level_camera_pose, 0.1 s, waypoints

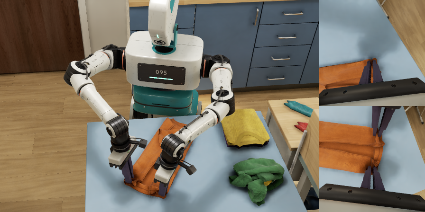R -93 1199 947, 13 99 -6, -41 0 -91, 8. L 34 1200 890, -10 99 4, -41 -1 -91, 8. Base. Camera 2037, 1 66 75, 100 -2 0
R477800487513599494459500409008 L509800472490599504459499409008 B500500500

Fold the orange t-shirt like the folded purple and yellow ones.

R477796488513599495459500409007 L509795473491599504460500408008
